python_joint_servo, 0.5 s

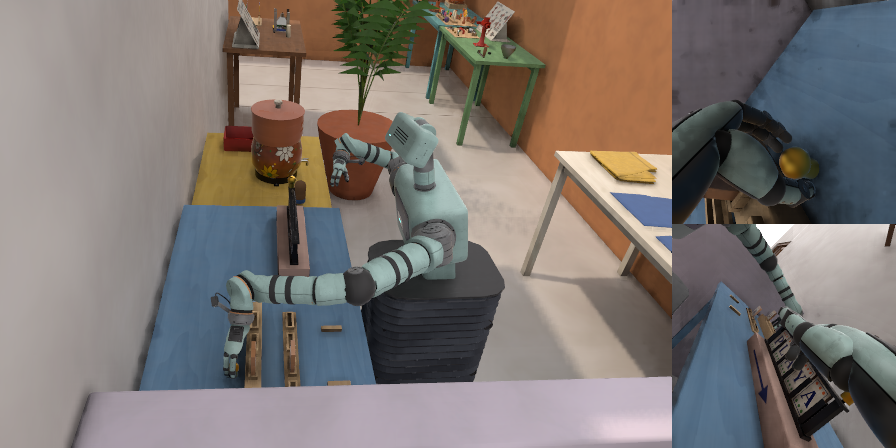R joints -22 56 46 128 159 -88 -33, 299 -324 123, 19 50 -85, 31 79 53, 0, tips 54 80 67, 19 68 88, 4 71 93. L joints 92 61 -87 62 97 -103 138, 650 438 37, 0 -1 -100, -16 -99 1, 44, tips 12 -11 104, 18 -68 105, 3 -67 105. Torso joints 165. Base. Camera 595 1384 1113, -15 -82 -55, -99 12 9
right.servo_j([-0.386, 0.972, 0.803, 2.240, 2.769, -1.529, -0.584])
right.gripper.move(0.000)
right.move_thumb(0.054, 0.080, 0.067)
right.move_index(0.019, 0.068, 0.088)
right.move_middle(0.004, 0.071, 0.093)
left.servo_j([1.613, 1.072, -1.522, 1.090, 1.701, -1.797, 2.410])
left.gripper.move(0.044)
left.move_thumb(0.012, -0.011, 0.104)
left.move_index(0.018, -0.068, 0.105)
left.move_middle(0.003, -0.067, 0.105)
torso.move(0.165)
base.move(0.000, 0.000, 0.000)

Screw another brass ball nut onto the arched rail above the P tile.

right.servo_j([-0.387, 0.971, 0.802, 2.239, 2.769, -1.529, -0.584])
right.move_thumb(0.055, 0.080, 0.067)
right.move_index(0.019, 0.067, 0.088)
left.servo_j([1.603, 1.062, -1.525, 1.081, 1.696, -1.790, 2.420])
left.gripper.move(0.037)
left.move_thumb(0.013, -0.016, 0.104)
left.move_index(0.018, -0.064, 0.105)
left.move_middle(0.003, -0.063, 0.105)
